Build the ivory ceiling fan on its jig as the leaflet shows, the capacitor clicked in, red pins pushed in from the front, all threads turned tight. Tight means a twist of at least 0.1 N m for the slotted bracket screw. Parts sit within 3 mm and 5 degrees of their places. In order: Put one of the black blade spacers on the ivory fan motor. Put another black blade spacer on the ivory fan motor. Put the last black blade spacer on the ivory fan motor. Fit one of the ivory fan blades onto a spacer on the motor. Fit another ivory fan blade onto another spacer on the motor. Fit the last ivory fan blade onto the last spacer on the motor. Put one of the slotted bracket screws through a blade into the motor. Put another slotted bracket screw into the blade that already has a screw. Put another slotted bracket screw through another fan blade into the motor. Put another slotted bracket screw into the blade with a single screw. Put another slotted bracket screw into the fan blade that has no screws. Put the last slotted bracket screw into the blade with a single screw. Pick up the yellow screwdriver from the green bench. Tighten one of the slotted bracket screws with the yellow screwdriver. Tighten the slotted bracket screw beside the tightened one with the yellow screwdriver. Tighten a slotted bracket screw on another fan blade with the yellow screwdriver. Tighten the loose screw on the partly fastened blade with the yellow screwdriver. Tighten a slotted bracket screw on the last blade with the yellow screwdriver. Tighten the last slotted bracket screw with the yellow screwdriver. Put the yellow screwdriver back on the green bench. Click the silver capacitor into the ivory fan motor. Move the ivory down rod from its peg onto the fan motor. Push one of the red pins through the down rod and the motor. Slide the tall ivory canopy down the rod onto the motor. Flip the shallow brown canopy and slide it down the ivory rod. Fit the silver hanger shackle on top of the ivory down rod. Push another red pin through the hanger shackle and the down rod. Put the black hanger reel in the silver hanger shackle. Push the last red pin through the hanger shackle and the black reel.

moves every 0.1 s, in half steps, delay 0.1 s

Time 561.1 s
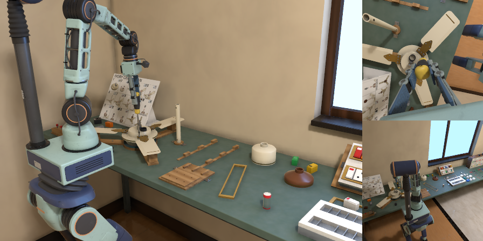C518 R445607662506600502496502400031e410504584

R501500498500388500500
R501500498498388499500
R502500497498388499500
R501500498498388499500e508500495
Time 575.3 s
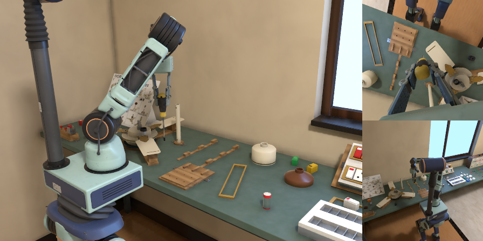C518 R479598617500600495401500513031e491522534

hold
R500500500500502500508
R500500500500516500500
R502500497500532500500
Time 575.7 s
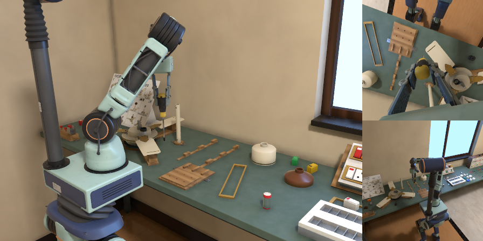C518 R479598618500600495401500515031e491522534

R505500492499546502500
R509502487499558504500
R518504476499564509500
R528506461496564514500
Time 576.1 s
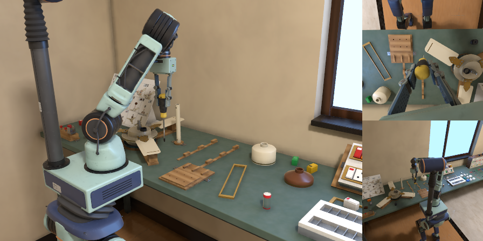C518 R481598614493600495417497556031e486518530

R539512447494562520500
R547518435492560523500
R556524425490558527500
R561528418490558529500
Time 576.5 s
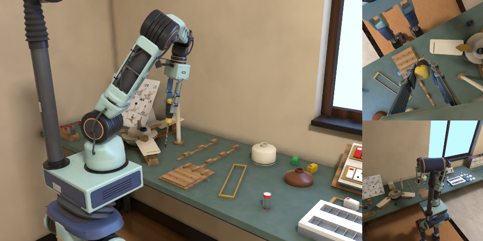C518 R491602601474596497453490588031e488521519

R564534417489556531500
R565538418489556531500
R563542422489556531500
R560546427492556531500
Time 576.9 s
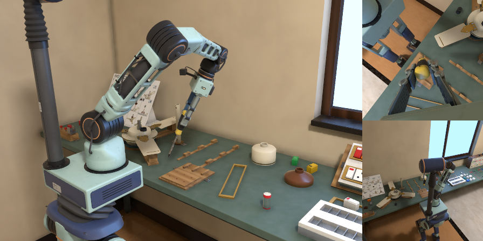C518 R504609585454588505492490599031e492527509

R555550433493556529500
R552554443496556528500
R539556459499554523500
R527556470501548520500
